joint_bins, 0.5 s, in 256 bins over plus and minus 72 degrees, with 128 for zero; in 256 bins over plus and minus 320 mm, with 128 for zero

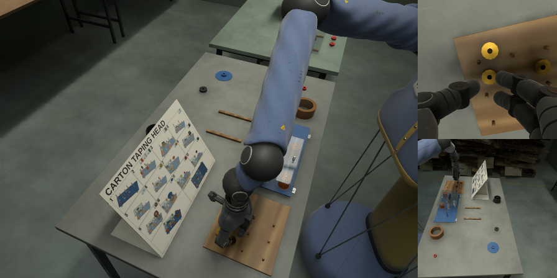R joints 110 -18 -120 74 -59 28 -50, 718 357 71, -1 0 -100, -57 -82 0, 19, tips 0 -22 176, 15 20 178, -15 20 178. Torso joints 647. Base. Camera 760 756 903, 5 -69 -73, -100 -8 0

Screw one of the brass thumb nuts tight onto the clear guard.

124 129 130 127 125 124 126 52 128 126 128 128 131 128 128 130 128 128 128 128 128
